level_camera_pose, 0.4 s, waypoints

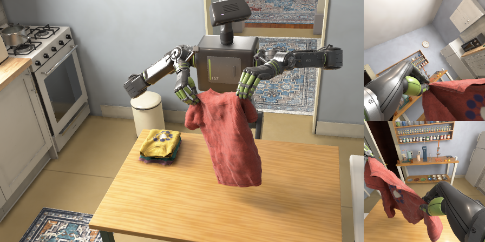R -22 928 1497, 52 74 -43, -52 -13 -85, 0, tips 13 41 125, 21 51 126, 4 51 125, -12 47 122, -28 49 109. L 137 807 1323, -59 67 -45, 52 74 43, 0, tips 12 -39 125, 20 -50 126, 2 -48 126, -12 -47 122, -27 -49 110. Base. Camera 1352, -5 56 82, 100 9 0
R494732624552574457448487415000t500500500i500500500m500500500r500500500l500500500 L534702581441567455552574543000t500500500i500500500m500500500r500500500l500500500 B500500500

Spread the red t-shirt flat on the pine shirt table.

R493724633536583457438487422000t506531485i499482492m501492496 L530707580438569463559572537000t506469486i499518492m503509495l500499500
